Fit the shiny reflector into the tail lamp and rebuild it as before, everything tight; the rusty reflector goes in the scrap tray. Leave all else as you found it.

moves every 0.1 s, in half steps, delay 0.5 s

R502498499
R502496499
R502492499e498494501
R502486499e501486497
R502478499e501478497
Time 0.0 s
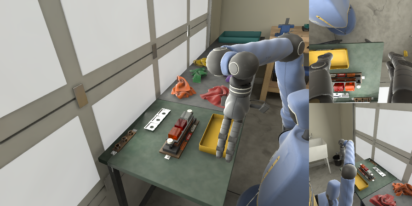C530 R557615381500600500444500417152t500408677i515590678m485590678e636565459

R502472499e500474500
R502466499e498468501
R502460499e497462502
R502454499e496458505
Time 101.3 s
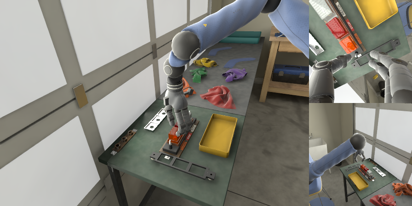C530 R512625415501600498552498414051t500463677i515536678m485536678e609512460

R500562500
R501542497500500500500
R502522495e491514505
R500512496
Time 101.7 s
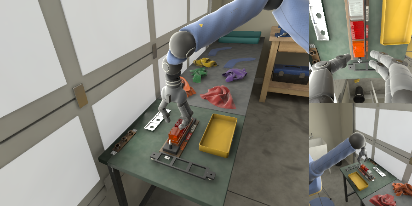C530 R511629426501600499585498447052t500462677i515537678m485536678e611511460

R501502497501500502500
R501500497
hold
hold
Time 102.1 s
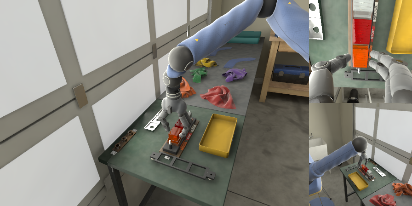C530 R511642427501600499588498452052t500462677i515537678m485536678e607518464

hold
hold
R499498498500498500500t500505500i500495500m500495500
R499500498500496500500
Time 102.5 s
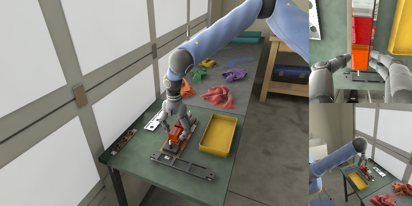C530 R511644427501600499588499453052t500462677i515537678m485536678e607518464

Rt500505500i500495500m500495500
Rt500505500i500495500m500495500
Rt500505500i500495500m500495500
Rt500501500i500499500m500499500
Rt500505498i500497499m500497499
R501496497t500510497i500493498m500493498
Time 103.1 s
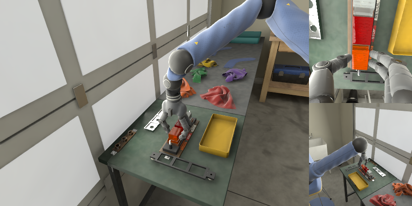C530 R511644427501600499589499454046t500465677i515533678m485533678e606519464

R501480497t500515495i500489497m500490497
R501458497m500490497
R501430497i500489497m500489497
R499414498e519460480
R489424504e510464476
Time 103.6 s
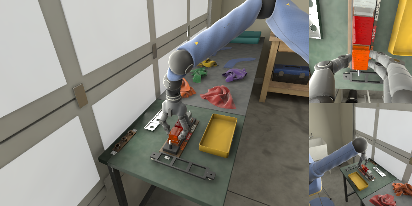C530 R511644427501600499589499454040t500468677i515531678m485530678e606519464

R475450509
R454492521
R435528532500502500500
R426562536
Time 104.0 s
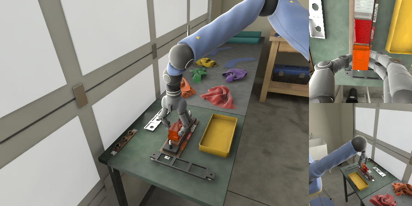C530 R511637427501600499589499454038t500470676i515530678m485530678e609515463

R426580536500502500500e427556493
R442586528
R460578518
R480558509
